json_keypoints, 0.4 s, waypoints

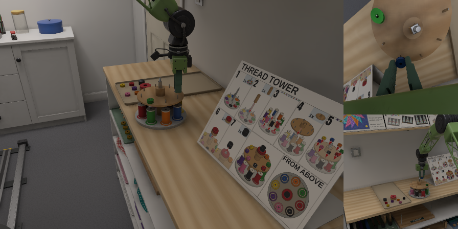R 922 -129 943, 0 0 -100, 30 95 0, 23. Base. Camera 534 -995 1369, 34 81 -48, 92 -39 0
{"arm": {"points": [922.1, -129.1, 1062.7, 915.6, -149.4, 942.7, 928.4, -108.8, 942.7]}, "base": [0.0, 0.0, 0.000]}

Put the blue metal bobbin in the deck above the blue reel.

{"arm": {"points": [921.1, -128.3, 1060.9, 918.2, -137.9, 940.9, 924.2, -118.8, 940.9]}}
